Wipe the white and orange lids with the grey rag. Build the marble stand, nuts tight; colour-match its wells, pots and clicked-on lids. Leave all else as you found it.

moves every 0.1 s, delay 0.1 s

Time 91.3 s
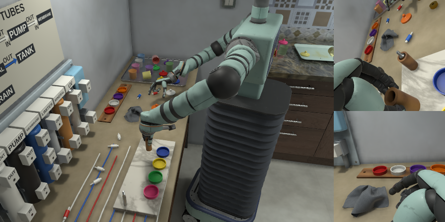C536 R487693558472562426407500536047t513498604i513580605m505537562e577657629 L479681451500600500540500408019t512477604i520444605m506445605e539591413

L484489450499488500500t501490497i499506499e518523491
L483489451499487500500t501488497i499507498m500505498e513524494
L482488452499487500500e508527496
Re500500499 L482488452499488500500t501489497e502527499
L482490451499488501500e495527502
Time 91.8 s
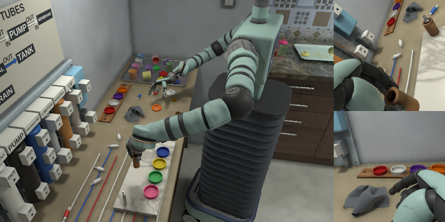C536 R487692558472562427407500536047t513498604i513580605m505537562e577657629 L471676426500600500559500419018t512476604i520445605m506446605e549604409

L482492452499488501500e488528505
L484495457499489500500e483525508
L489502470499492500500e483518508
L494508484499495501500
L497504494
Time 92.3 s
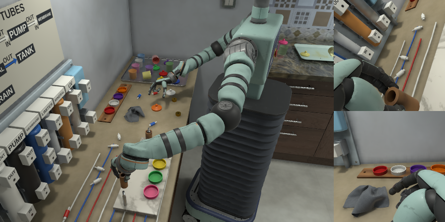C536 R487693558472562427407500536047t513498604i513580605m505537562e578657629 L462675401501600501574500433018t512476604i520445605m506446605e543618411

Lt502491498i499505499m500503499
Lt501493498i499504499m500502499
hold
Li499505499
hold
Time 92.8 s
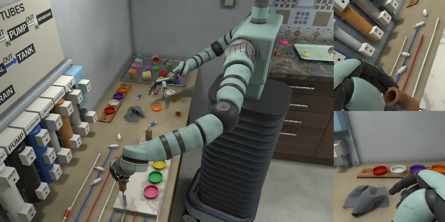C536 R487692558472562427407500536047t513498604i513580605m505537562e578657629 L461676400500600500575500434019t512476604i520444605m506445605e542619412

hold
hold
L501499498503500499500
L501500496505500498500
L501502498
